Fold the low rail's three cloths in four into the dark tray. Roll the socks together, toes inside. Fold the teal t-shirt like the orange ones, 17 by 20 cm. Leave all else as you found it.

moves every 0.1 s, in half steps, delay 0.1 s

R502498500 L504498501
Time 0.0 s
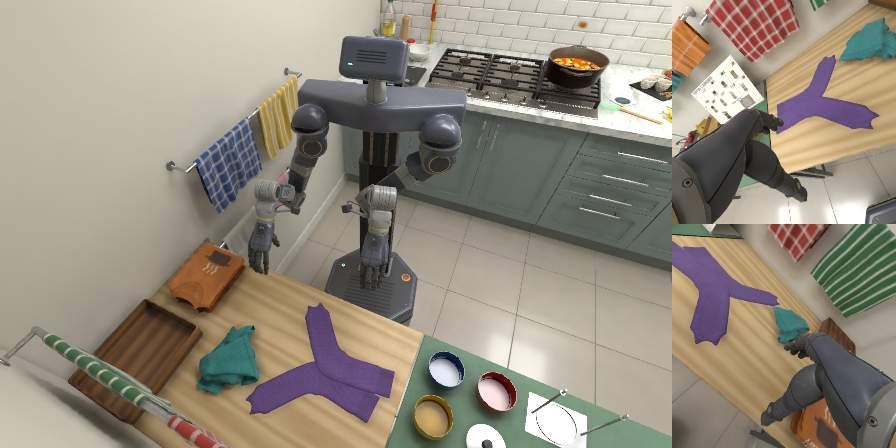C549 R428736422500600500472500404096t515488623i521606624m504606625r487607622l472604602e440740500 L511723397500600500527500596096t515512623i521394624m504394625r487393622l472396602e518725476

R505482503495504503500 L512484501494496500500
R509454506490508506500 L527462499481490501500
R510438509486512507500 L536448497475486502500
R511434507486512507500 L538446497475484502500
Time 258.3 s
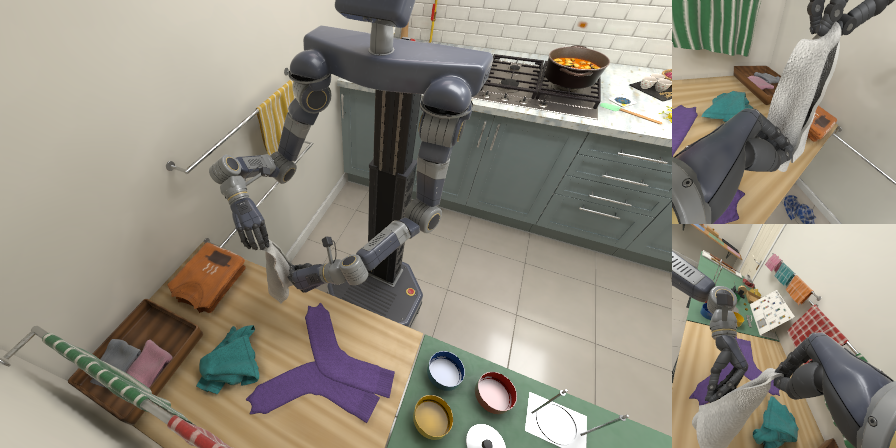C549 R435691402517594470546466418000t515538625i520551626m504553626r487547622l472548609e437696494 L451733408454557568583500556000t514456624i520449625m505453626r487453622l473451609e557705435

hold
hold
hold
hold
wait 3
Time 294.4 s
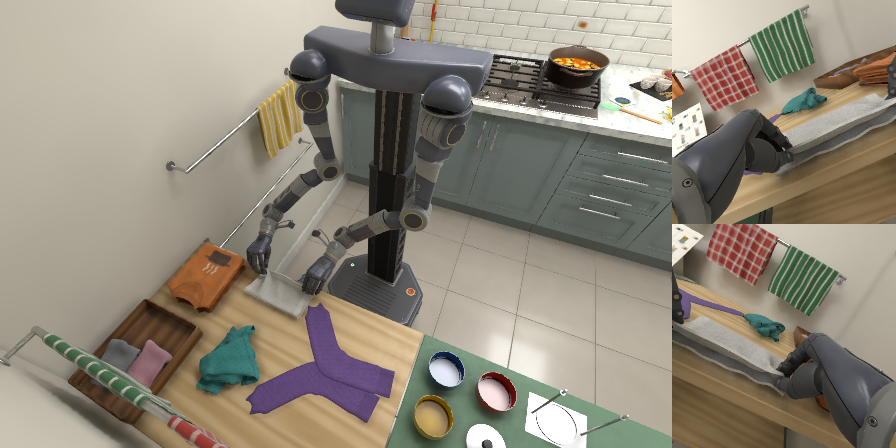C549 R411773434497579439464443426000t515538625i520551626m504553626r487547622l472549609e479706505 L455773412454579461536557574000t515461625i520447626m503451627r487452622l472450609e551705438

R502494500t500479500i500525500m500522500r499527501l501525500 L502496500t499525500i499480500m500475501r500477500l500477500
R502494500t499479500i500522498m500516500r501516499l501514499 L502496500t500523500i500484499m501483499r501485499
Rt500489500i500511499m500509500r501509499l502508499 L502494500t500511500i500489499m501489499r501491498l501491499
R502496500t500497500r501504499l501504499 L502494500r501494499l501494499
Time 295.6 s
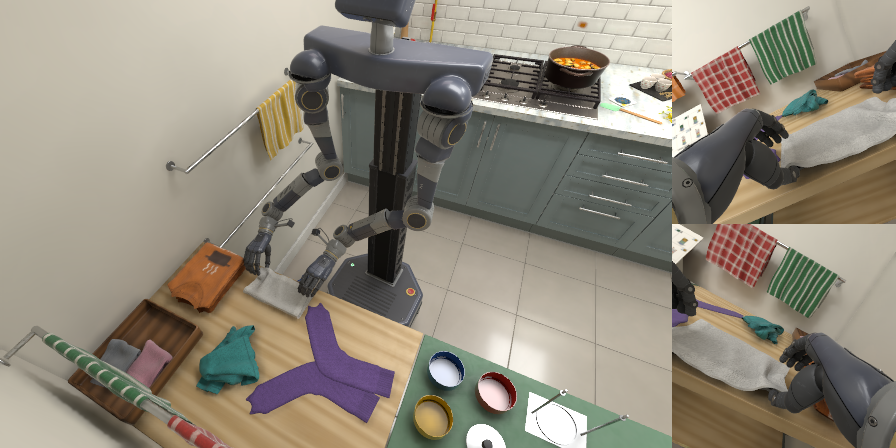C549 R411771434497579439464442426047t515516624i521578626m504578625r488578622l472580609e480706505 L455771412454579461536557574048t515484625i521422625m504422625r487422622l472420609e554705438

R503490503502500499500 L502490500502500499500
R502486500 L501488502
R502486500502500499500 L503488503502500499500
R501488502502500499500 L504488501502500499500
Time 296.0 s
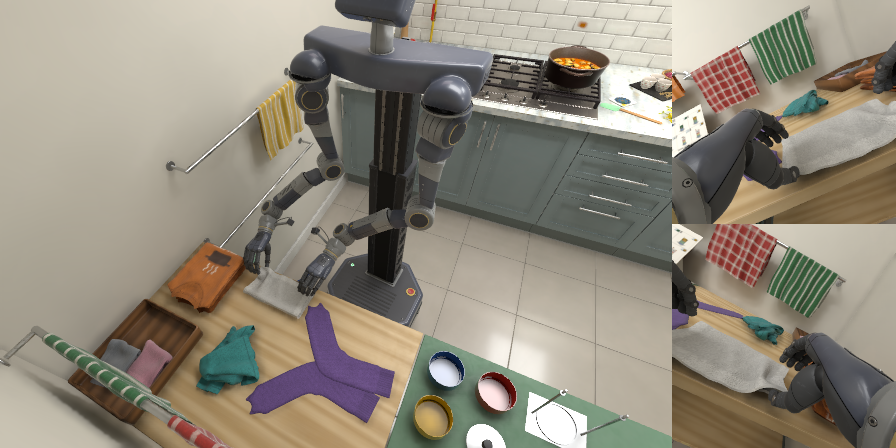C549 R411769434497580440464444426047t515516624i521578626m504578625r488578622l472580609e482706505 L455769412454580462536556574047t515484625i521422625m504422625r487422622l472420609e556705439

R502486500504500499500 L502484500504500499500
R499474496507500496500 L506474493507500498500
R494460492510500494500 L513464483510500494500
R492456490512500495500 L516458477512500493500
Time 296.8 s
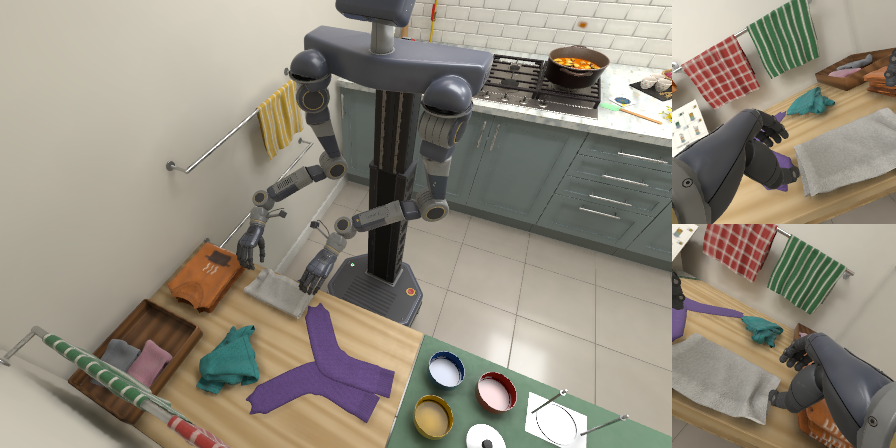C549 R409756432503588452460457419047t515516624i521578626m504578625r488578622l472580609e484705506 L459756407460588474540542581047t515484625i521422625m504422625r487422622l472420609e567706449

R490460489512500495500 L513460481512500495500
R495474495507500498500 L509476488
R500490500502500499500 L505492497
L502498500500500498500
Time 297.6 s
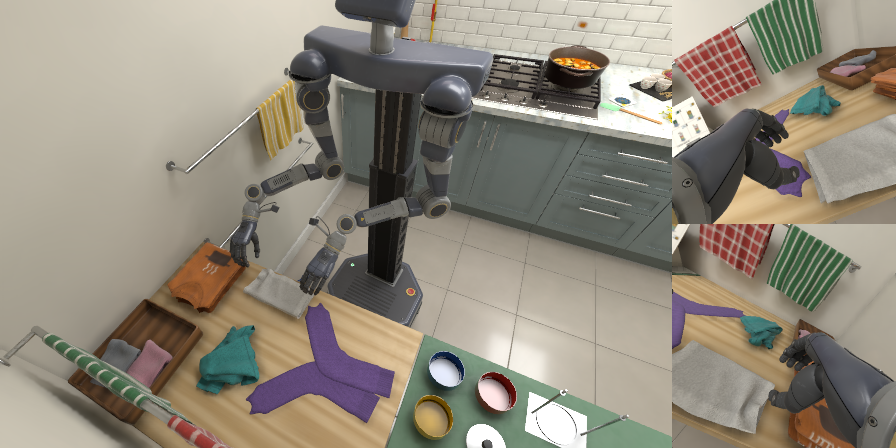C549 R407748430507591460459466416047t515516624i521578626m504578625r488578622l472580609e481706506 L461748403464591481541534585047t515484625i521422625m504422625r487422622l472420609e568706452

R516490487511522499500t500487500i500513500m500513500r500513500l500512498 L533478477500498494500
R520488485513526499500t500490500 L540474473501498490500
R520486485511526499500 L540474473502498490500
R518486486511526499500e522496502 L538474473502498492500
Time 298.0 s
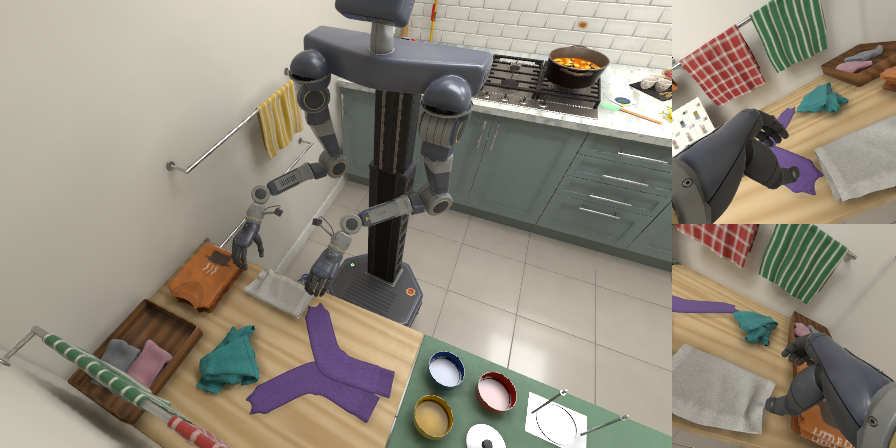C549 R410747428502594465447472420072t515503625i521591626m504591625r487591622l472593608e485705508 L467745399468593481542532585047t515484625i521422625m504422625r487422622l472420609e570705455

R516488486511528499500 L538474473501498490500
R516486486511528499500 L540474473501498490500
R519486484513526499500 L538474473502498490500
R516488486513526499500 L538474473502498490500
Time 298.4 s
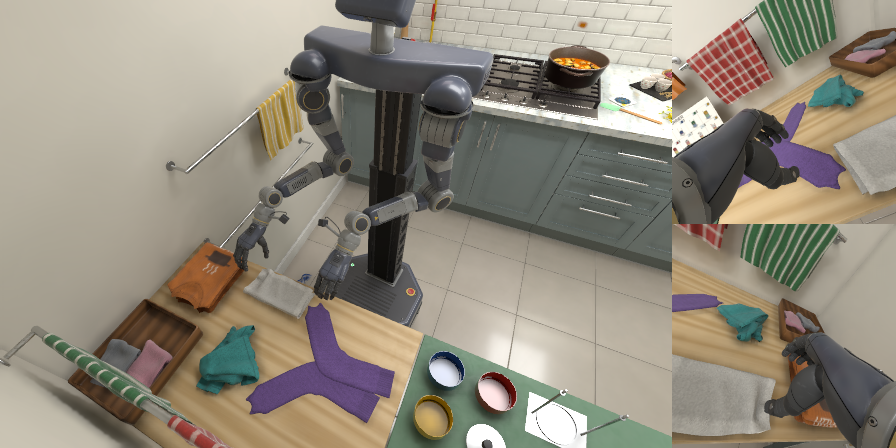C549 R413744424497596473431479431075t515501625i521592626m504591625r487592622l472593608e489704509 L476739392475595482543528586047t515484625i521422625m504422625r487422622l472420609e571705459

R514488485511528499500 L538474473500498492500
R514488485511528499500 L540474473500498492500
R516488486511528499500 L540474473501498490500
R516488487513528499500 L538474473501498490500
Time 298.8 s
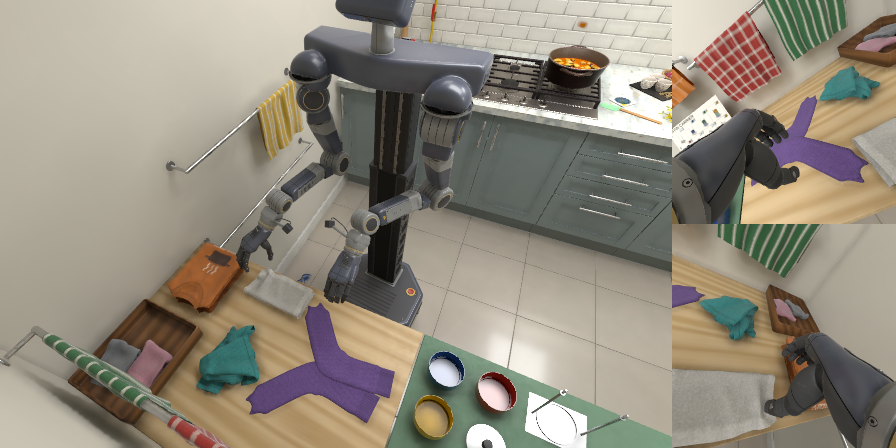C549 R416742421493598483418485444075t515501625i521592626m504591625r487592622l472593608e485705509 L485733386482597483543524587047t515484625i521422625m504422625r487422622l472420609e571705460

R514488487513526499500 L538474473502498490500
R514488485511526499500 L538474473502498490500
R516492486509528498500 L537474474500498492500
R513504489507528498500 L538474481499500496500
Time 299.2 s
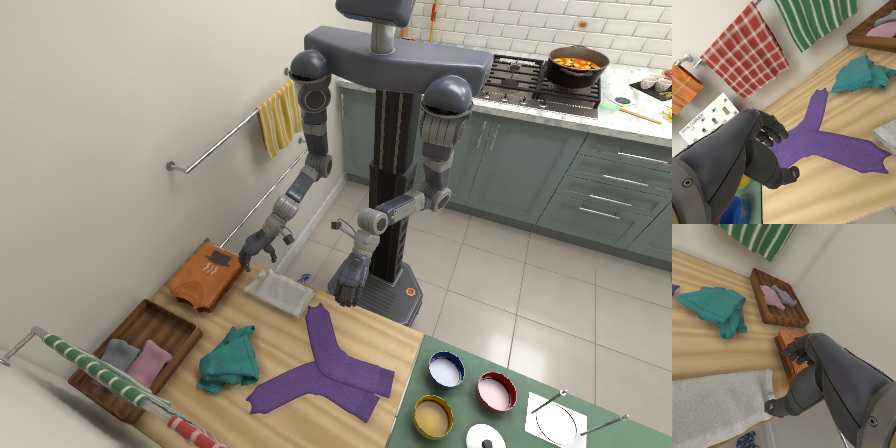C549 R420739418491599493408490461075t515501625i521592626m504591625r487592622l472593608e467706507 L493728380490598484544519588047t515484625i521422625m504422625r487422622l472420609e569705458

R512516495503528495500 L538474487500504498500
R513522497499530496500 L539474491500506500500
R513524497499530496500 L539474491500506500500
R512524495499528496500 L540474490500506500500
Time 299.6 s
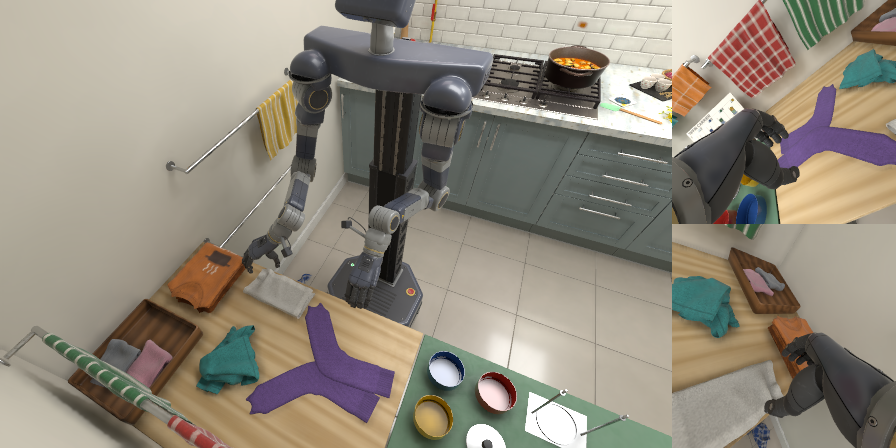C549 R422742416493600498402493483075t515501625i521592626m504592625r487592622l472593608e456704500 L502722376491598484546518587047t515484625i521422625m504422625r487422622l472420609e568705460

R510524494499528496500 L538474489500506500500
R510524494501528496500 L538474489500506500500
R512524495500528498500 L538474489500508500500
R513524497499528498500 L539474491500508500500
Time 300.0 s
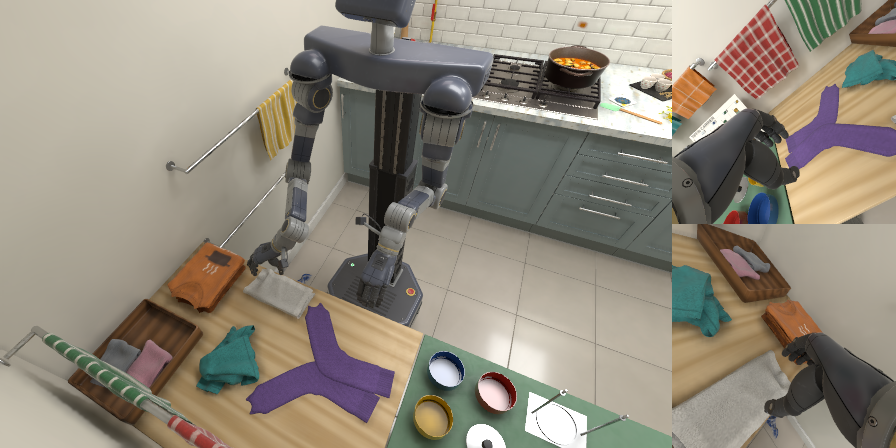C549 R424748414495600499400495505075t515501625i521592626m504592625r487592622l472593608e451702493 L510717373490598485550518584047t515484625i521422625m504422625r487422622l472420609e567705461

R511524497499530496500 L539472491500506500500
R511524497499530496500 L538472489500506500500
R512524495499528496500 L538474489500506500500
R512524495501528496500 L537474491500506500500
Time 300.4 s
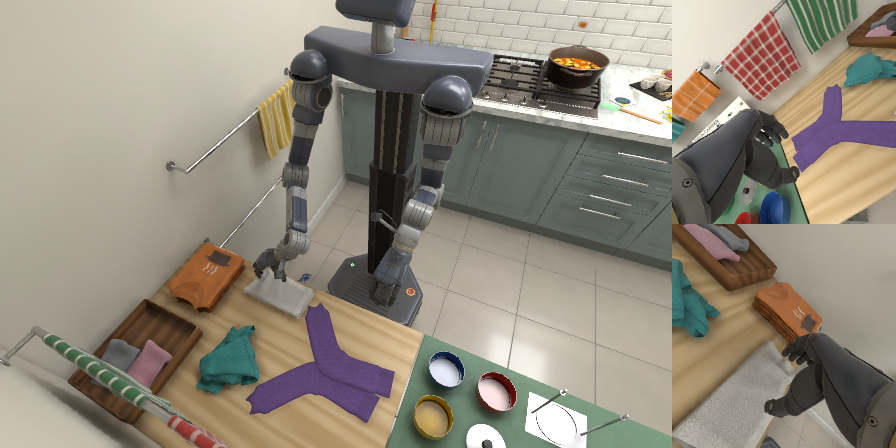C549 R427754413498600499404498527075t515501625i521592626m504592625r487592622l472593608e450700485 L518711371489598485555518581047t515484625i521422625m504422625r487422622l472420609e565705459

R509522496501526496500 L535476492500506500500
R506512500500516498500 L522484495
L508494500
hold
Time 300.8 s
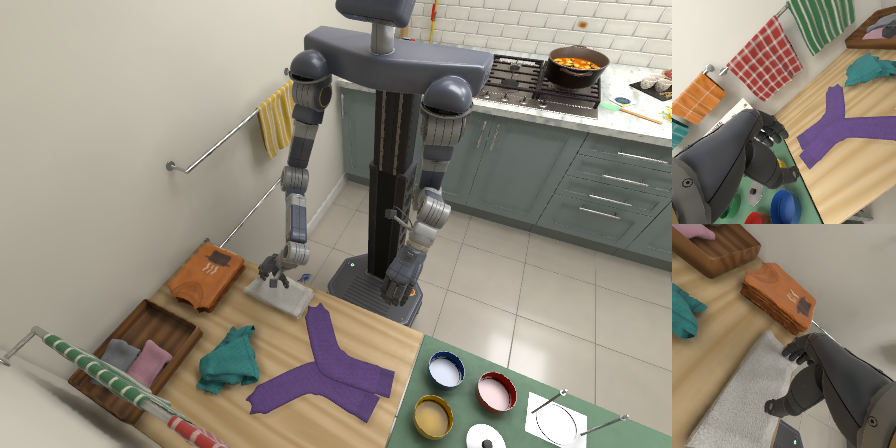C549 R429758412500600500410500544075t515501625i521592626m504592625r487592622l472593608e450698478 L525706369489598486558518579047t515484625i521422625m504422625r487422622l472420609e563706455

hold
hold
hold
R498500501e492498500
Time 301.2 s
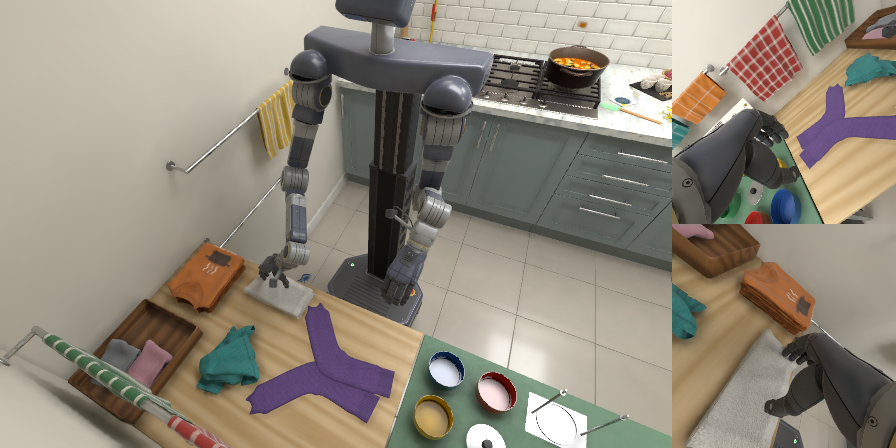C549 R429758412500600500410500544075t515501625i521592626m504592625r487592622l472593608e450698478 L525706369489598486558518579047t515484625i521422625m504422625r487422622l472420609e563706455

Re492498500
R498500501
hold
hold
R501510502
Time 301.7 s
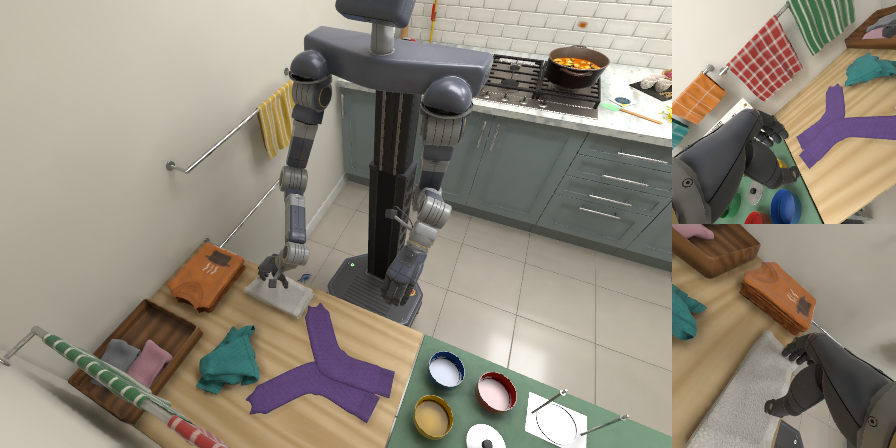C549 R429759412500600500410500544075t515501625i521592626m504592625r487592622l472593608e449698478 L525706369489598486558518579047t515484625i521422625m504422625r487422622l472420609e563706455

R501524502
R501528502
R501526502
R501526502
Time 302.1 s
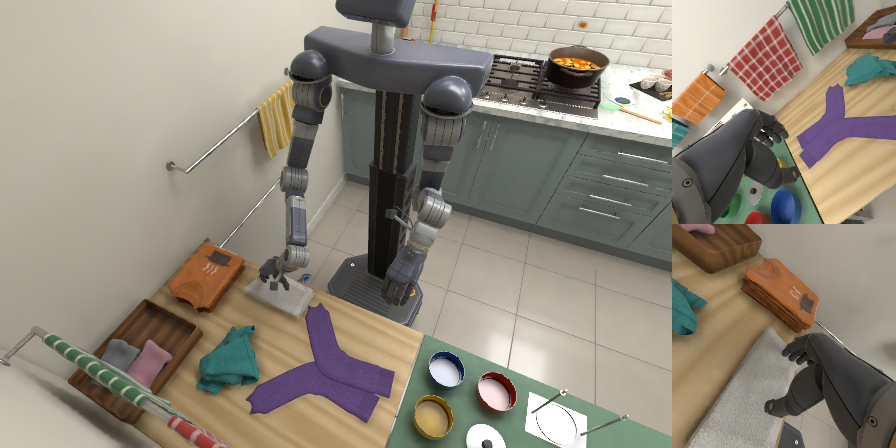C549 R429763412500600500410500544075t515501625i521592626m504592625r487592622l472593608e450698477 L525706369489598486558518579047t515484625i521422625m504422625r487422622l472420609e563706455

R501526502
R501526502
R501528502498500500500
R501528502
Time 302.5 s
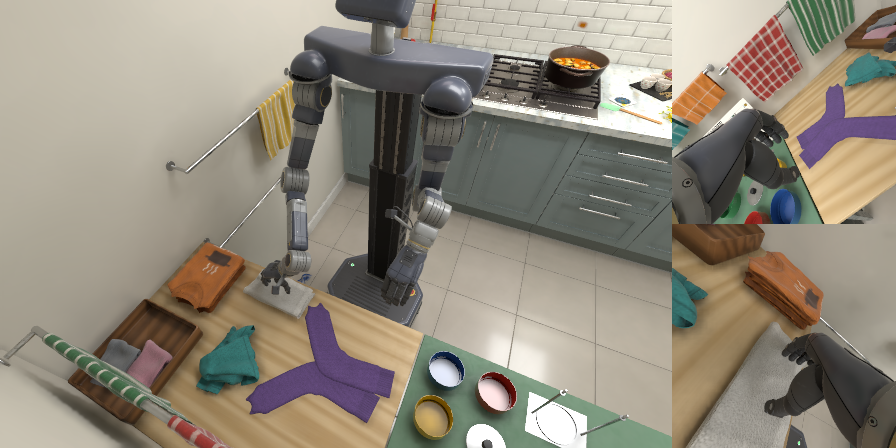C549 R429769412500600500410500544075t515501625i521592626m504592625r487592622l472593608e451698476 L525706369489598486558518579047t515484625i521422625m504422625r487422622l472420609e563706455

R501524502
R500514502
hold
hold
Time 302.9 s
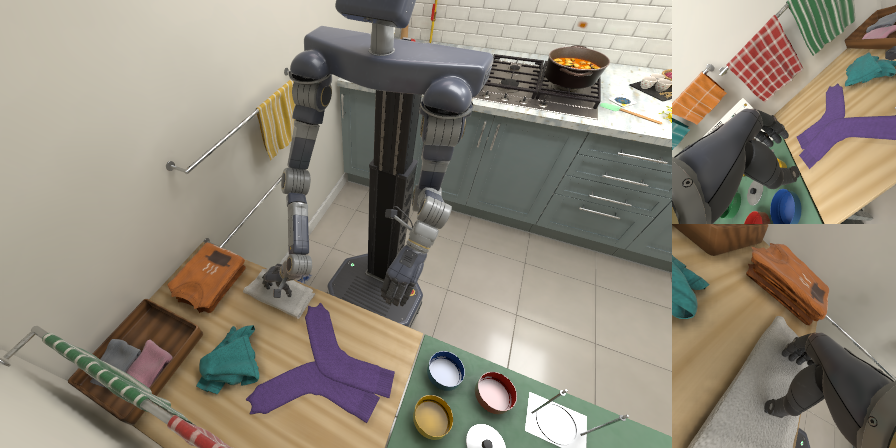C549 R429774412500600500410500544075t515501625i521592626m504592625r487592622l472593608e452697475 L525706369489598486558518579047t515484625i521422625m504422625r487422622l472420609e563706455

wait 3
R501500502
R501502502
R501504502
R500504502
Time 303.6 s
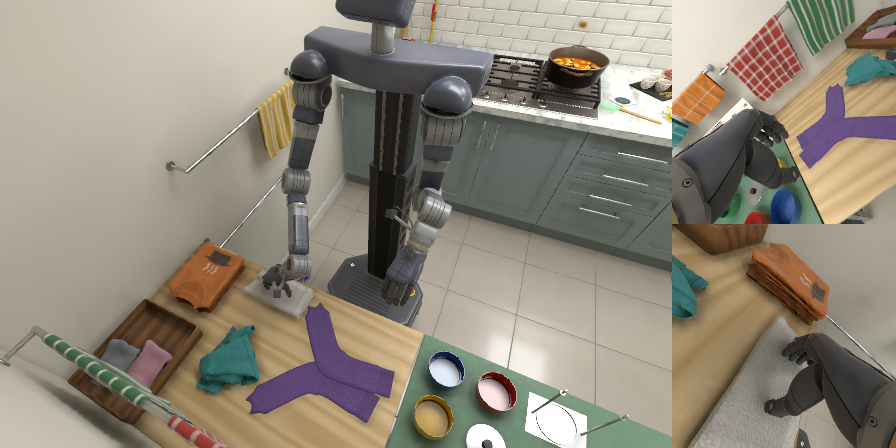C549 R429775412500600500410500544075t515501625i521592626m504592625r487592622l472593608e452697475 L525706369489598486558518579047t515484625i521422625m504422625r487422622l472420609e563706455

R500504500
R500504500
R500504502
hold
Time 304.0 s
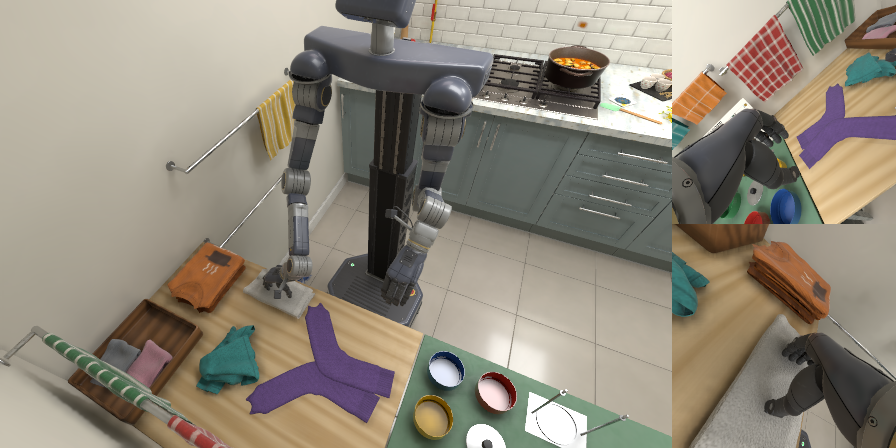C549 R429776412500600500410500544075t515501625i521592626m504592625r487592622l472593608e452697474 L525706369489598486558518579047t515484625i521422625m504422625r487422622l472420609e563706455

R501504502
R501506502
R500506502t500501500
R500498502
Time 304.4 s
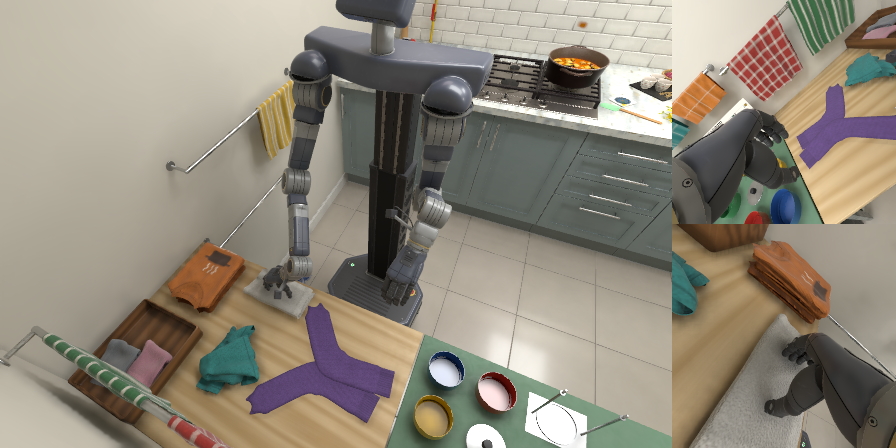C549 R429777412500600500410500544075t515501625i521592626m504592625r487592622l472593608e452697474 L525706369489598486558518579047t515484625i521422625m504422625r487422622l472420609e563706455

Rm501501500
Ri501500499
hold
hold
